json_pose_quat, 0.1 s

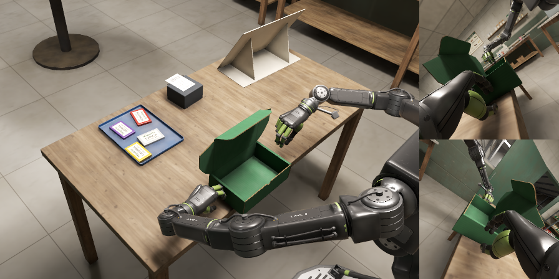R 487 -54 894, 4 41 -91, 7 91 42, 30, tips 15 25 125, 24 69 125, 6 69 126, -10 40 67, -21 39 60. L 490 292 832, 5 -65 -76, -4 76 -65, 31, tips 15 -24 124, 23 -69 125, 6 -70 125, -10 -40 66, -21 -39 59. Base. Camera -56 936 1921, 50 -53 -69, -70 -71 5
{"right": {"position": [0.487, -0.054, 0.894], "rotation": [0.010, 0.040, 0.976, 0.212], "gripper": 0.030, "thumb": [0.015, 0.025, 0.125], "index": [0.024, 0.069, 0.125], "middle": [0.006, 0.069, 0.126], "ring": [-0.010, 0.040, 0.067], "little": [-0.021, 0.039, 0.060]}, "left": {"position": [0.490, 0.292, 0.832], "rotation": [0.018, -0.030, 0.938, -0.345], "gripper": 0.031, "thumb": [0.015, -0.024, 0.124], "index": [0.023, -0.069, 0.125], "middle": [0.006, -0.070, 0.125], "ring": [-0.010, -0.040, 0.066], "little": [-0.021, -0.039, 0.059]}, "base": [0.000, 0.000, 0.000]}

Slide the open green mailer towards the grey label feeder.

{"right": {"position": [0.487, -0.055, 0.861], "rotation": [0.014, 0.034, 0.947, 0.320], "thumb": [0.015, 0.024, 0.125], "middle": [0.006, 0.070, 0.125]}, "left": {"position": [0.490, 0.293, 0.833], "rotation": [0.017, -0.030, 0.938, -0.345], "thumb": [0.016, -0.024, 0.124], "little": [-0.021, -0.039, 0.060]}}
